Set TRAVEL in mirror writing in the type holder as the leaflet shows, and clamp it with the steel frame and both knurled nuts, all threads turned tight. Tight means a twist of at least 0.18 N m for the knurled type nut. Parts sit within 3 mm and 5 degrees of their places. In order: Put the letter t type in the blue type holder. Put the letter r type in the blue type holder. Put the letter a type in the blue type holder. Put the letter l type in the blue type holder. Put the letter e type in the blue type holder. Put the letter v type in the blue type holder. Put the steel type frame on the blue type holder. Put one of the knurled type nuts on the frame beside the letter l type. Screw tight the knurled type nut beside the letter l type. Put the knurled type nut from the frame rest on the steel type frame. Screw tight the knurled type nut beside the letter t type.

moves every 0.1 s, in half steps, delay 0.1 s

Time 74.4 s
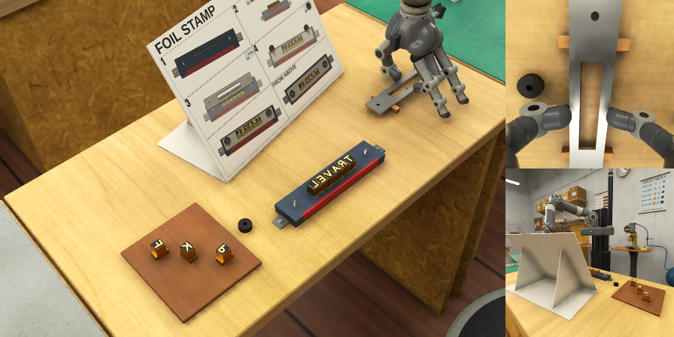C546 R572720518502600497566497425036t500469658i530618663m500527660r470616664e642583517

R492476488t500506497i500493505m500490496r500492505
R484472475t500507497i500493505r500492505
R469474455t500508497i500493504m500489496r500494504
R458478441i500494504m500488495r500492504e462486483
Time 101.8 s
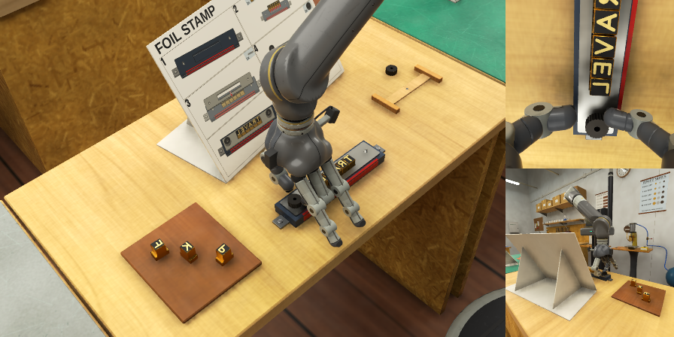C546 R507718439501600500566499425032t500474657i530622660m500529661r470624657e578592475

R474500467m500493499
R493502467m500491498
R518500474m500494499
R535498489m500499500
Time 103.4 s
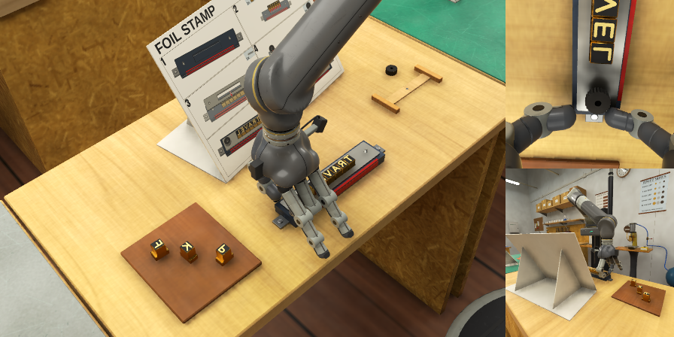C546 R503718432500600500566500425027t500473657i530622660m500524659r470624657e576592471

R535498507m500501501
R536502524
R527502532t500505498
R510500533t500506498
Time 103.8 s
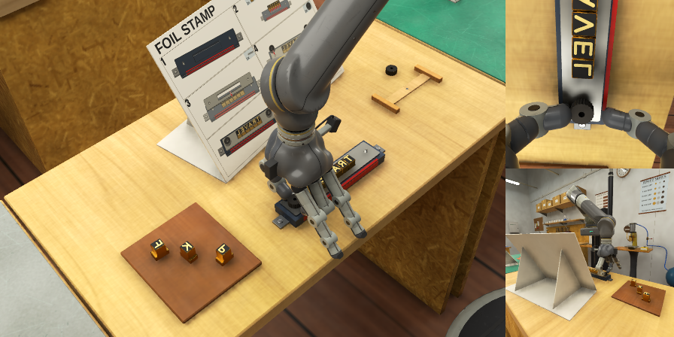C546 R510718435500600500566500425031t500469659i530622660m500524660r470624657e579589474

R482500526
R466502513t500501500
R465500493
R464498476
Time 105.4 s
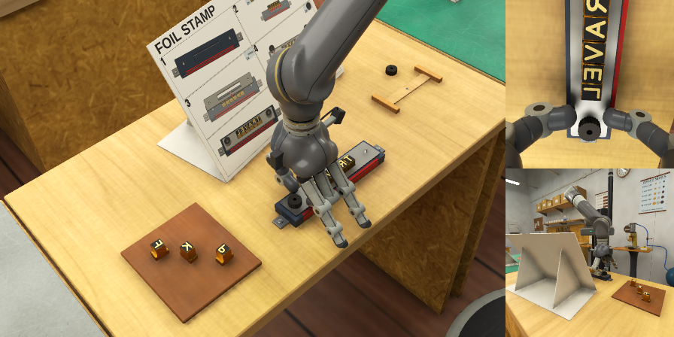C546 R511718438500600500566500425027t500474658i530622660m500524660r470624657e580589476

R483500504
R466500506
R464500492
R464500476m500497500
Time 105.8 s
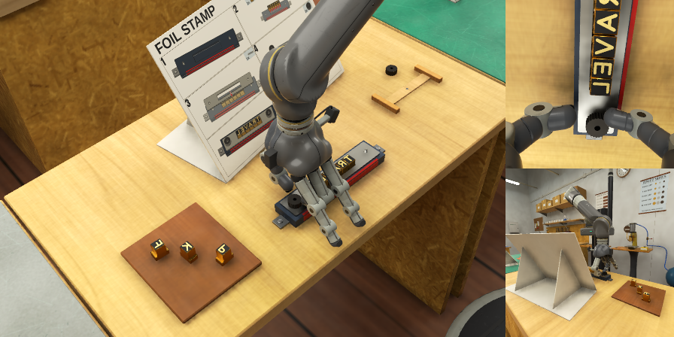C546 R507717439501600500566499425033t500474658i530622660m500530661r470624657e578592475

R474502467m500492499
R493502467m500491498
R519500476m500493498
R535498489m500498499
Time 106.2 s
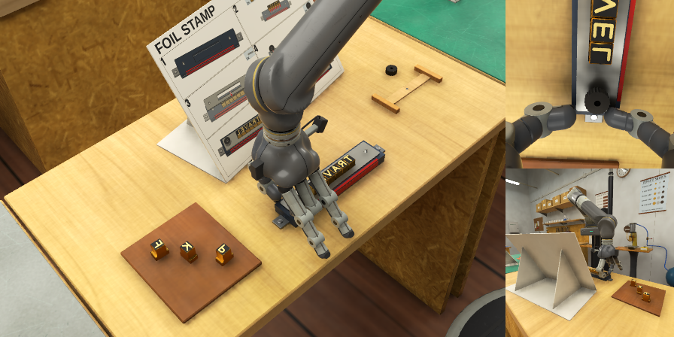C546 R503718432500600500566500425027t500473658i530622660m500524660r470624657e576592470

R536498506m500501500
R536502524
R527502532t500505498m500502501
R509500532t500506498
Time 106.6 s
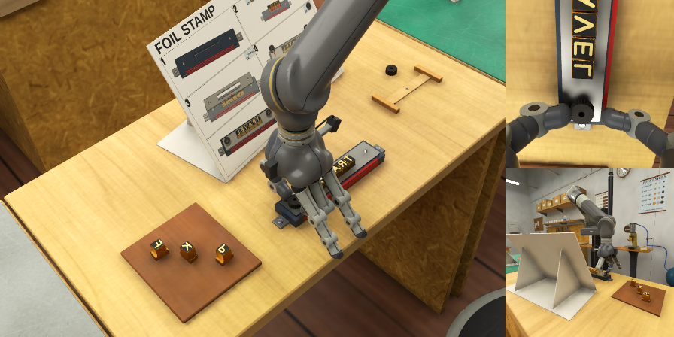C546 R510718435500600500566500425030t500470659i530622660m500523660r470624657e579589474

R482500526t500504498
R466500513t500501500
R465500493
R464500476t500499500m500497499e482524482
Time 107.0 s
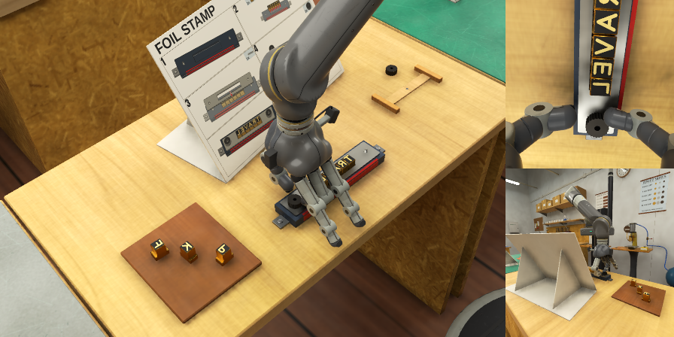C546 R507717439500600500566499425032t500474658i530622660m500530662r470624657e578592474

R473502465t500499500m500493498
R493502467m500491497
R518498474m500493498
R533498490m500498499
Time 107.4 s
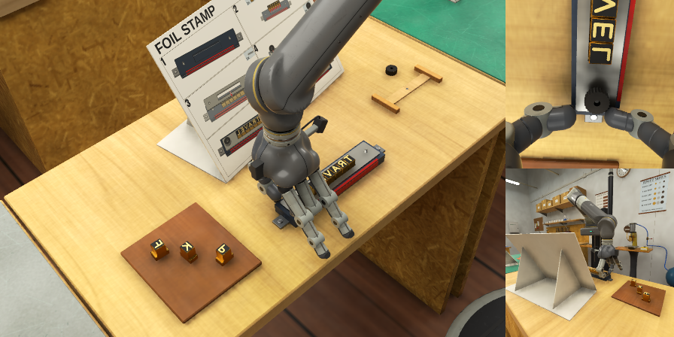C546 R504718432500600500566500425027t500473658i530622660m500524660r470624657e576592471

R536500508m500501500
R536502524m500502501
R527502532t500504499m500502501
R510502533t500506499
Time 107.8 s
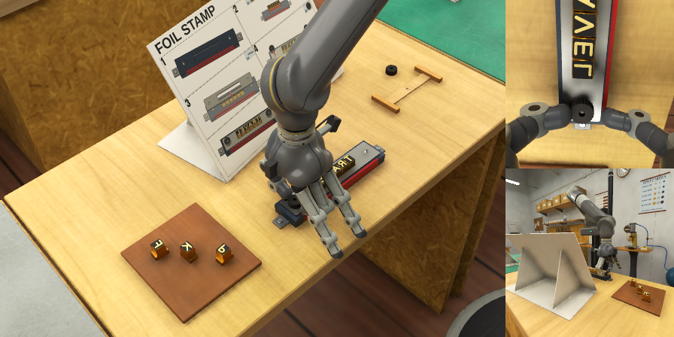C546 R510717435500600500566500425031t500469659i530622660m500524660r470624657e579589475

R482500526t500504499
R466502513t500501499
R465500493
R464500476t500499500
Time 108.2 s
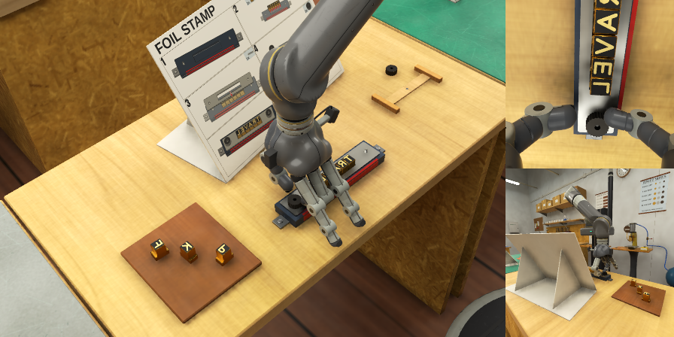C546 R507718439500600500566499425032t500474658i530622660m500530661r470624657e578592474

R474502467m500492498
R493502467m500491497
R519498476m500493498
R534498487m500499500
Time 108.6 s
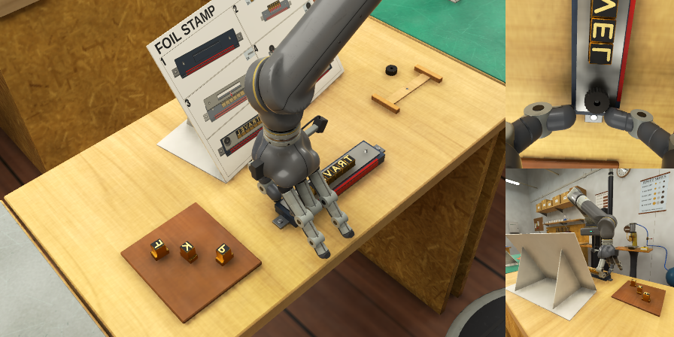C546 R504718432500600500566500425027t500473658i530622660m500524660r470624657e576592470

R536500506m500501500
R536502524m500502501e519488528
R527502532t500505498
R509502532t500506498
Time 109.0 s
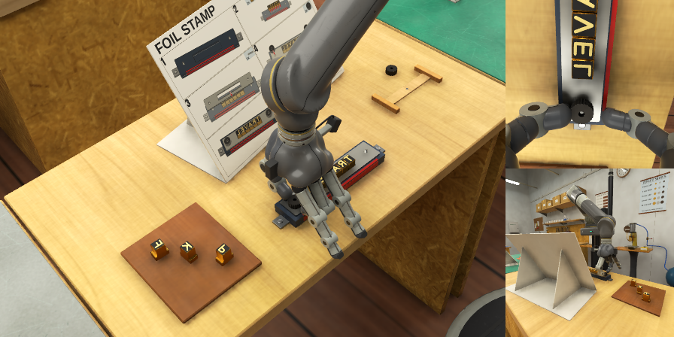C546 R510718435500600500566500425031t500469659i530622660m500524660r470624657e579589475

R482500526m500501500
R466500513t500501500
R464500494
R464500476
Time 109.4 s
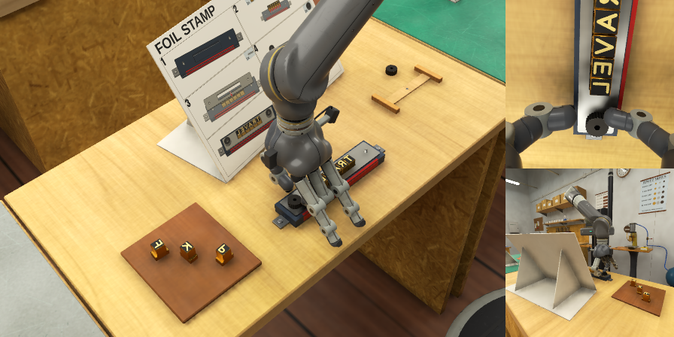C546 R507718439500600500566499425032t500474658i530622660m500530661r470624657e578592475

R473500465m500492498
R493500467m500490497
R519500476
R535498489m500499500
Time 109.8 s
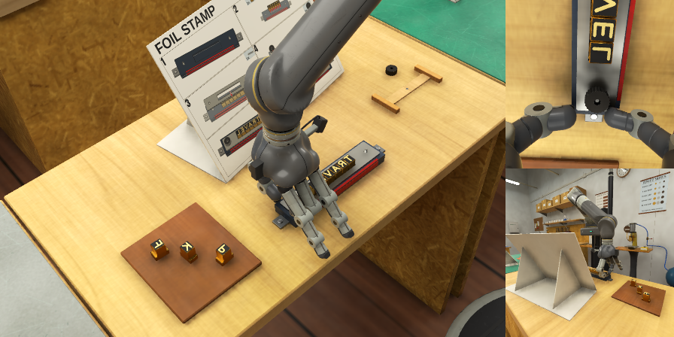C546 R503718432500600500566500425027t500474658i530622660m500523659r470624657e576592470

R536500506m500502501
R535502523t500502499
R522502529t500504498
R504502523t500506498
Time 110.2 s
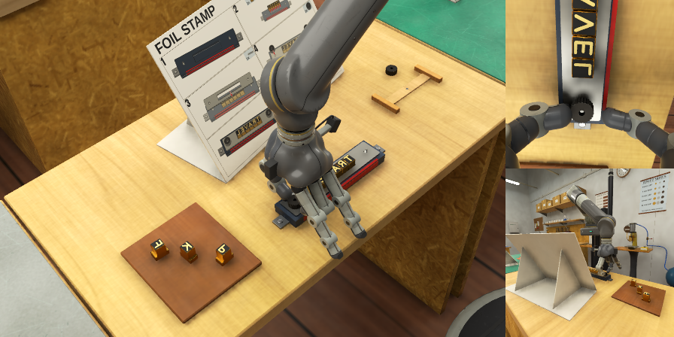C546 R510718435500600500566500425031t500470659i530622660m500524660r470624657e579589474

R490500513
Rt500501500
hold
hold
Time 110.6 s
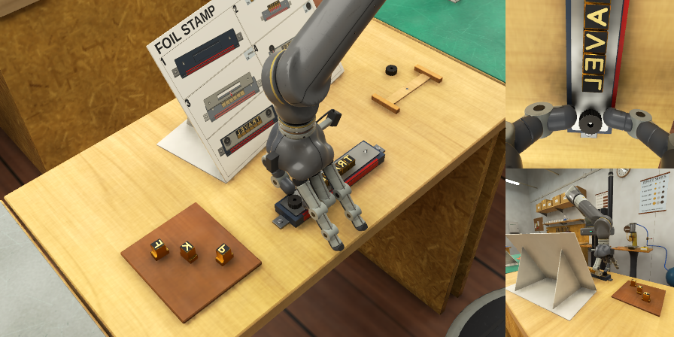C546 R509718437500600500566500425027t500474658i530622660m500524660r470624657e579589474

R492498494500498500500
R485498486500488500500e493518498
R488498489500454500500
R496500498500418500500
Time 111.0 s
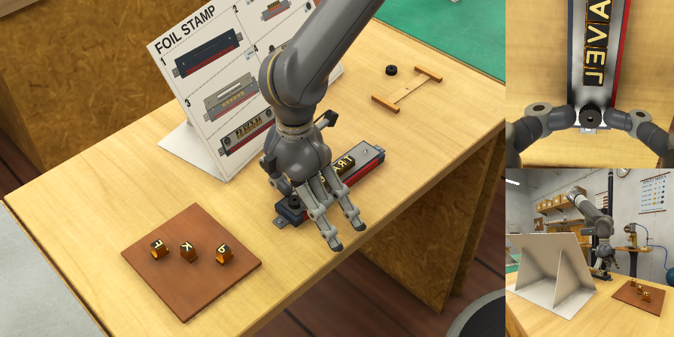C546 R507717435500600500572500431027t500474658i530622660m500524660r470624657e578593475

R500500500500402500500
R500500500500406500500
R500500500498442501500
hold
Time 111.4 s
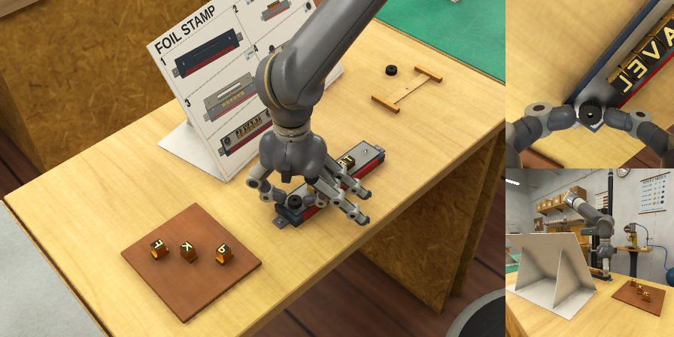C546 R507717435500600500600500492028t500474658i530622660m500524660r470624657e580598480

hold
hold
Rt500504500i500503497m500495500
R500500500500504500500
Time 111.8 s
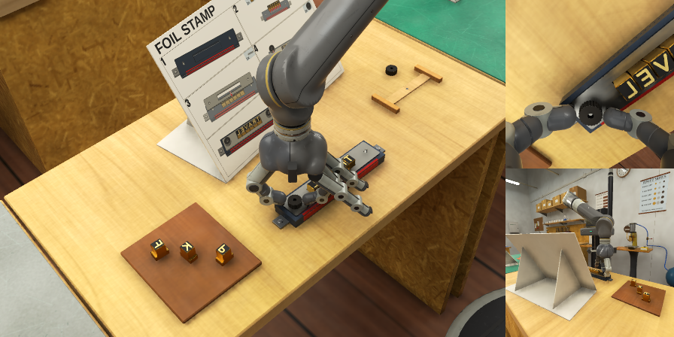C546 R507717435500600500600500495027t500474658i530622660m500524660r470624657e580598480

R500500500500514500500t500504500m500495500
R500500500500526500500t500504500m500501500e499494496
R499500498500548500500t500500499i500503497m500496498
R500500500500568500500t500504497i500501499m500488494r500496503
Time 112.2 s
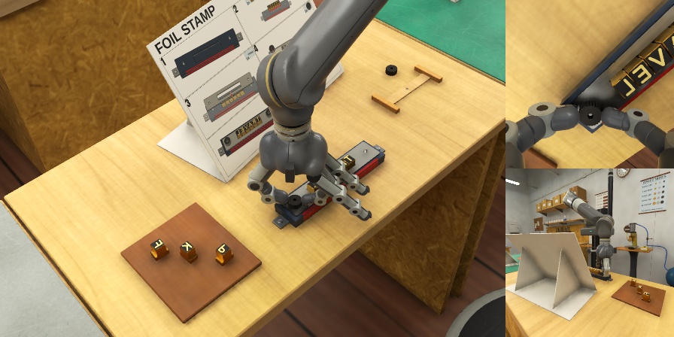C546 R507717435500600499598500479022t500478658i530621660m500523661r470624657e579596478

R501498502502576499500t500509494i500497502m500480489r500493506e495474478
R500498500500576500500t500511494i500494505m500478488r500493506
R497500500500576500500i500493505m500479489r500492506
R498500501500576500500t500511495i500495504m500480490r500492506
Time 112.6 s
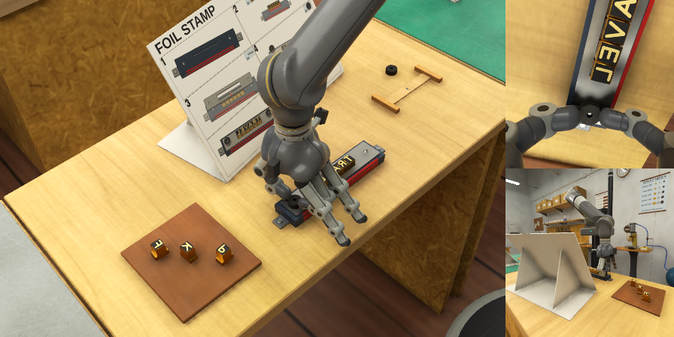C546 R507717435500600500570500429018t500478657i530614666m500520659r470618663e578590473

R498500501500576500500i500496503r500492506
R498502501500576500500i500495503r500492505
R498502501499578498500t500511494i500497502r500492505e494484474
R498502501499572498500
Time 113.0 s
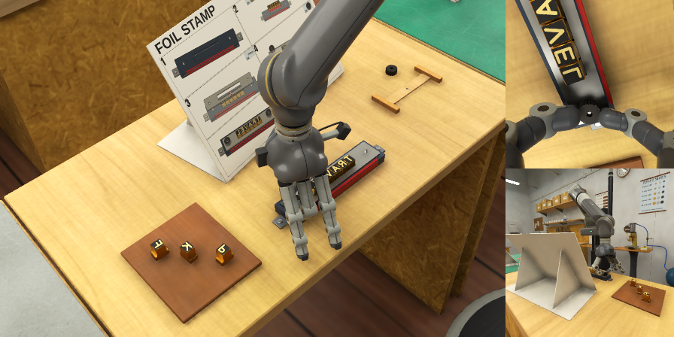C546 R507717435499600500519500402018t500478657i530608670m500519659r470608670e577585467

R500504503502544499500i500497502r500493504
R503504503502516499500
Rt500512493i500498501m500481491
hold
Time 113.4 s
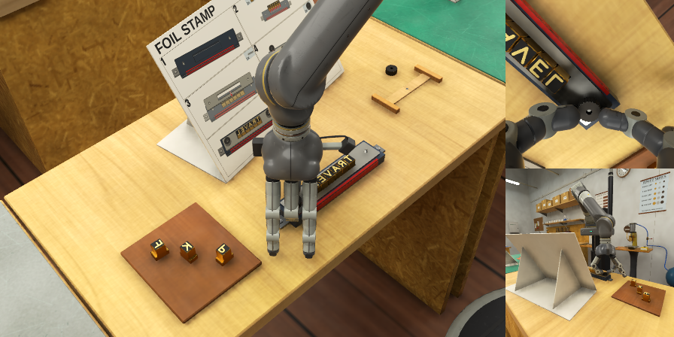C546 R506717435500600500492500400018t500478658i530605672m500519659r470600674e576584464

R504504502500502500500r500498501
R504504502500516500500i500498501
R503504503500528500500
R501506502500520500500
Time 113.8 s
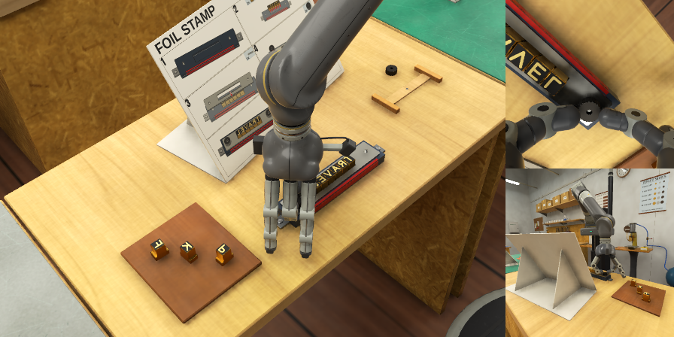C546 R507716435499600500481500402018t500478657i530604673m500519659r470599675e576583463

Ri500497501r500499500
hold
Ri500497501r500498500
R500500500i500496502r500497501
Ri500495502
hold
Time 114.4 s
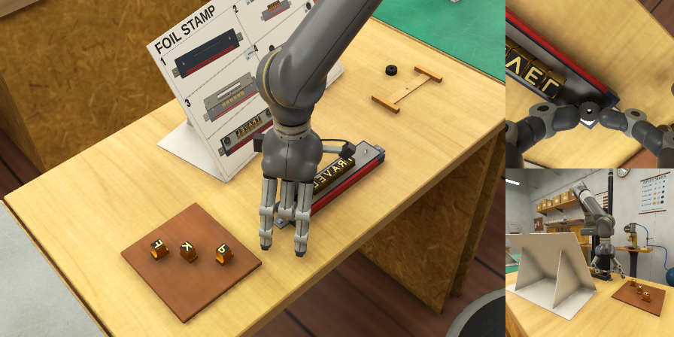C546 R506716435499600500478500402018t500478658i530598675m500519659r470595676e576582463

hold
R501504502t500510494m500484492
R503506500500498500500t500504498m500493497
R503506500502492499500t500499500i500501500m500500501
R503506500500484497500t500498500m500502500
